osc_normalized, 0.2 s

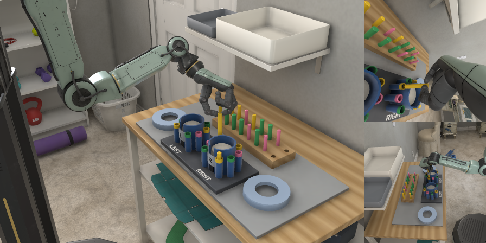R 561 6 193, -2 -50 -86, 99 -11 4, 1, tips 23 40 129, 24 68 131, 8 54 76, -14 51 67. Base. Camera 259 -1115 857, 13 85 -51, 98 -17 -4

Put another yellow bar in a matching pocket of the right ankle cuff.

[0.002, -0.001, -0.030, 0.000, 0.000, 0.000, 1.00, 0.000, 0.000, 0.000, 0.000, 0.000, 0.000, 0.000, 0.000, 0.000, 0.000, 0.000, 0.000, 0.000, 0.000, 0.000]
